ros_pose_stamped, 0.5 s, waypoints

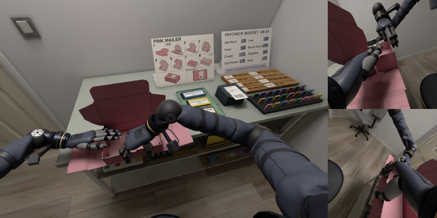R 374 31 860, -1 9 -100, -7 99 9, 52, tips 15 13 124, 24 80 126, 7 80 125, -10 40 66, -21 39 59. L 436 175 815, -24 -50 -83, -21 86 -46, 29, tips 55 -104 74, 27 -143 97, 5 -154 102, -18 -145 97, -39 -121 86. Base. Head -12 45. Camera 128 -17 1330, 70 -14 -70, -20 -98 0
right_pose: {position: {x: 0.3741, y: 0.0311, z: 0.8601}, orientation: {x: 0.035, y: -0.998, z: -0.046, w: 0.002}}
right_gripper: {position: 0.0523}
right_thumb: {thumb_x: 0.0150, thumb_y: 0.0129, thumb_z: 0.1242}
right_index: {index_x: 0.0238, index_y: 0.0802, index_z: 0.1257}
right_middle: {middle_x: 0.0070, middle_y: 0.0803, middle_z: 0.1253}
right_ring: {ring_x: -0.0100, ring_y: 0.0403, ring_z: 0.0659}
right_little: {little_x: -0.0215, little_y: 0.0393, little_z: 0.0595}
left_pose: {position: {x: 0.4363, y: 0.1749, z: 0.8151}, orientation: {x: 0.073, y: -0.954, z: 0.253, w: 0.146}}
left_gripper: {position: 0.0295}
left_thumb: {thumb_x: 0.0553, thumb_y: -0.1038, thumb_z: 0.0743}
left_index: {index_x: 0.0268, index_y: -0.1430, index_z: 0.0969}
left_middle: {middle_x: 0.0045, middle_y: -0.1536, middle_z: 0.1017}
left_ring: {ring_x: -0.0179, ring_y: -0.1450, ring_z: 0.0971}
left_little: {little_x: -0.0394, little_y: -0.1215, little_z: 0.0861}
base: {forward: 0.0000, left: 0.0000, turn_left: 0.000}
head: {pan: -0.201, tilt: 0.779}

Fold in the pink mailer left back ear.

right_pose: {position: {x: 0.3785, y: 0.0315, z: 0.8591}, orientation: {x: 0.034, y: -0.998, z: -0.045, w: 0.002}}
right_gripper: {position: 0.0524}
right_thumb: {thumb_x: 0.0145, thumb_y: 0.0137, thumb_z: 0.1242}
right_index: {index_x: 0.0239, index_y: 0.0804, index_z: 0.1258}
right_middle: {middle_x: 0.0056, middle_y: 0.0804, middle_z: 0.1253}
right_ring: {ring_x: -0.0100, ring_y: 0.0403, ring_z: 0.0660}
right_little: {little_x: -0.0211, little_y: 0.0385, little_z: 0.0587}
left_pose: {position: {x: 0.4474, y: 0.1759, z: 0.7809}, orientation: {x: 0.048, y: -0.968, z: 0.243, w: 0.039}}
left_gripper: {position: 0.0299}
left_thumb: {thumb_x: 0.0543, thumb_y: -0.1038, thumb_z: 0.0742}
left_index: {index_x: 0.0270, index_y: -0.1433, index_z: 0.0974}
left_middle: {middle_x: 0.0045, middle_y: -0.1529, middle_z: 0.1016}
left_ring: {ring_x: -0.0178, ring_y: -0.1450, ring_z: 0.0969}
left_little: {little_x: -0.0422, little_y: -0.1174, little_z: 0.0900}
base: {forward: 0.0001, left: 0.0000, turn_left: 0.000}
